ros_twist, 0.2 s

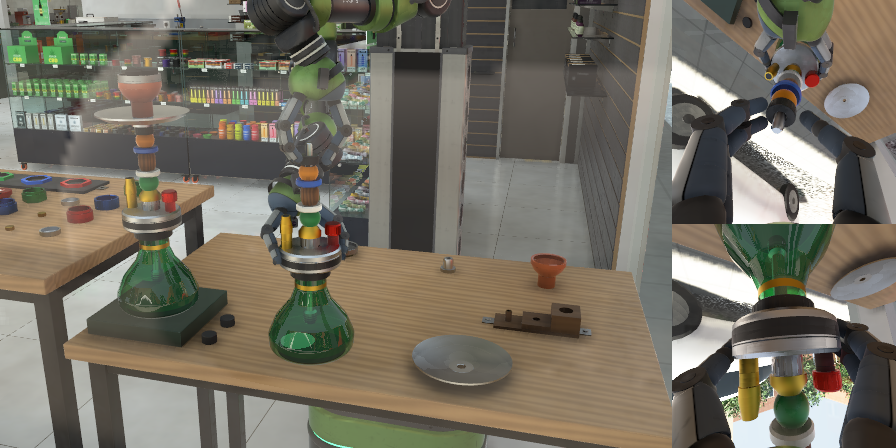R 682 -40 876, 64 45 -62, -57 82 0, 94, tips 0 -54 145, 12 57 147, -12 57 147. L 681 -33 1042, 22 -2 -98, -53 84 -14, 35, tips 0 26 145, 12 -26 147, -12 -25 146. Base. Camera 1701 315 1277, -91 -27 -31, -29 96 0

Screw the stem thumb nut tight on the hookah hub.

right_twist: {linear: {x: 0.000, y: 0.000, z: 0.000}, angular: {x: 0.00, y: 0.00, z: 0.00}}
right_gripper: {position: 0.079}
right_thumb: {thumb_x: 0.000, thumb_y: 0.000, thumb_z: 0.000}
right_index: {index_x: 0.000, index_y: 0.000, index_z: 0.000}
right_middle: {middle_x: 0.000, middle_y: 0.000, middle_z: 0.000}
left_twist: {linear: {x: 0.000, y: 0.000, z: 0.000}, angular: {x: 0.00, y: 0.00, z: 0.00}}
left_gripper: {position: 0.029}
left_thumb: {thumb_x: 0.000, thumb_y: -0.026, thumb_z: 0.000}
left_index: {index_x: 0.000, index_y: 0.028, index_z: -0.005}
left_middle: {middle_x: 0.000, middle_y: 0.021, middle_z: 0.000}
cmd_vel: {linear: {x: 0.000, y: 0.000}, angular: {z: 0.00}}
